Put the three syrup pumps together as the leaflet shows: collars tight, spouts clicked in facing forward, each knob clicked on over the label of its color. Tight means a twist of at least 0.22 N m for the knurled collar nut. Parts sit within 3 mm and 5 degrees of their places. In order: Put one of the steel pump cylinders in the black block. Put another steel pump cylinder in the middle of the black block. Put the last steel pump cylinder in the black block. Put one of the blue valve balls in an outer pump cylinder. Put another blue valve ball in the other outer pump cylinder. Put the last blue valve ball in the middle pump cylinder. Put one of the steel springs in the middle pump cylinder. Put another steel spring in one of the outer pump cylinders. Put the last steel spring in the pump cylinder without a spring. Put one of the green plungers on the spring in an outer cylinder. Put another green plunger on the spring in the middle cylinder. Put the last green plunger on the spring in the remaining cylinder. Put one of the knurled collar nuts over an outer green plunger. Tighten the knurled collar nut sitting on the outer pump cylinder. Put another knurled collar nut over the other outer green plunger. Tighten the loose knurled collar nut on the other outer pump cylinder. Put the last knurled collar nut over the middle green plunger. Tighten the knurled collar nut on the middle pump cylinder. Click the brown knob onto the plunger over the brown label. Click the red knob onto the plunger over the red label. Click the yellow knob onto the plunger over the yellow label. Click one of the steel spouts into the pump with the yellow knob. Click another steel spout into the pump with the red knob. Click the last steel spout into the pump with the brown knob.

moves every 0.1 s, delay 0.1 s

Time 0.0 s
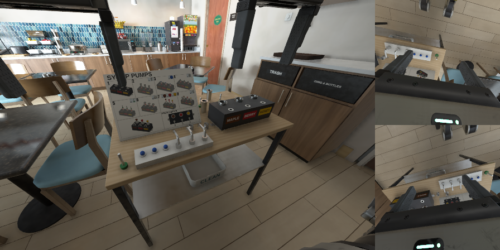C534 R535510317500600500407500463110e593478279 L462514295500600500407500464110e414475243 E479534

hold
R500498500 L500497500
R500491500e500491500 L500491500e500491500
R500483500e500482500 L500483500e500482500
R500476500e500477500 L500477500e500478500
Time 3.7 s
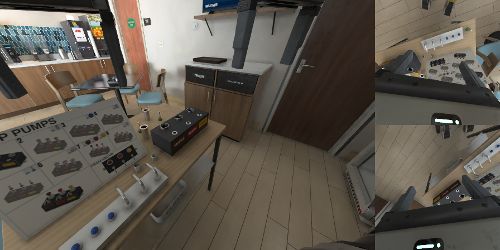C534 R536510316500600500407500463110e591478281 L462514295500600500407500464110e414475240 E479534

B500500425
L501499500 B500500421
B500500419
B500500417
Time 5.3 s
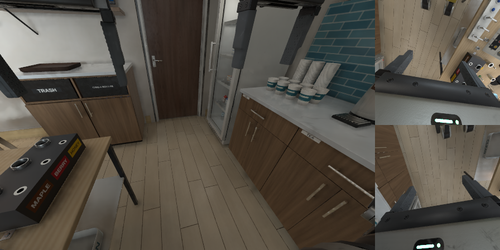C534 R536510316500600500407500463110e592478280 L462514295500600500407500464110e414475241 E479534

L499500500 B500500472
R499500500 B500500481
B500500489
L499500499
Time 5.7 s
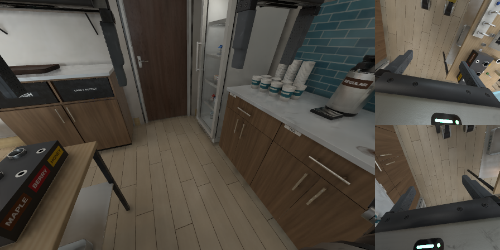C534 R536510316500600500407500463110e593478279 L462514295500600500407500464110e414475243 E479534

hold
hold
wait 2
E506500
E525499
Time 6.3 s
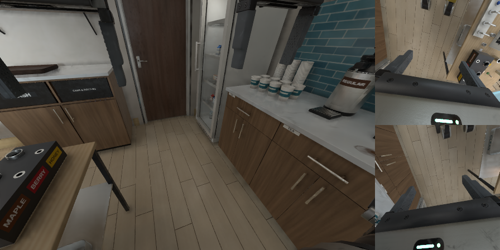C534 R536510316500600500407500463110e593478279 L462514295500600500407500464110e414475242 E479534

E555498
E588497
E618497
E639496
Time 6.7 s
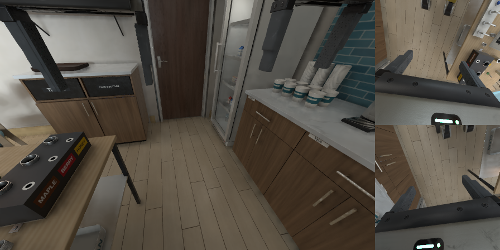C534 R551510308500600500402500481110e600478261 L474514301500600500402500481110e418475258 E489534

E649496
E647495
E633496
E609497
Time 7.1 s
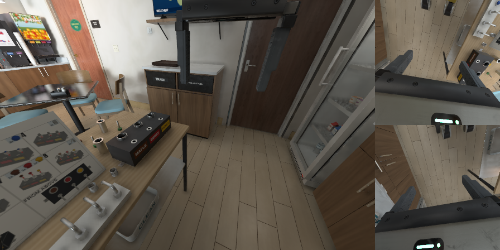C533 R587511265500600500409500541110e600479198 L520515303500600500409500541110e449476300 E524533

E575498
hold
hold
hold
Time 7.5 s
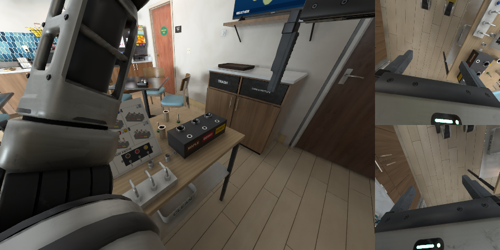C533 R594511231500600500430500571110e582479164 L545515291500600500430500572110e478476314 E546533

hold
hold
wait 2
L496504506500499500500
L491508514500498500460
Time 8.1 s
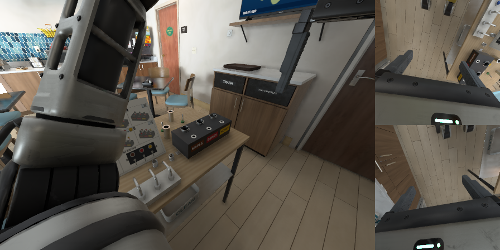C532 R594511228500600500433500574110e579479161 L547515289500600500433500574110e481476315 E548532

L485514523500498500460
L480519531500497500460
L475523538500495500488e468516522
L471526543500495500500e464519522
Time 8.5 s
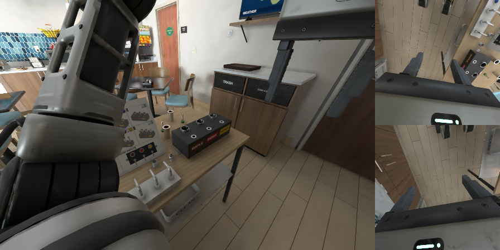C532 R594511228500600500433500574110e579479161 L541520298500600500430500572066e474480322 E548532

L469528546500495500500e463523522
L469529547500494500500e463526521
L469529547500494501500e465529518
L469529547500495501500e466530514
